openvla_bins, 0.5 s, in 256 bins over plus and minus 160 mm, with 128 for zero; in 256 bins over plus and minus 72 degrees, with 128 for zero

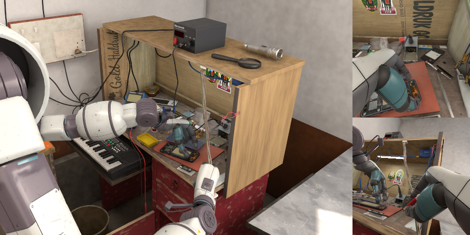R 100 199 1245, 6 4 100, 38 -92 2, 0, tips 22 43 153, 24 70 155, 9 56 79. L 56 126 1419, 42 89 20, -49 41 -77, 34, tips 21 -21 153, 21 -98 155, 8 -54 93. Base. Camera 1592, 3 -88 -47

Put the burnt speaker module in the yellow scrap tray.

128 128 128 128 128 128 0 128 128 128 128 128 128 128 128 128 133 132 135 128 128 128 53 128 126 128 129 133 128 128 128 128 128 128 128
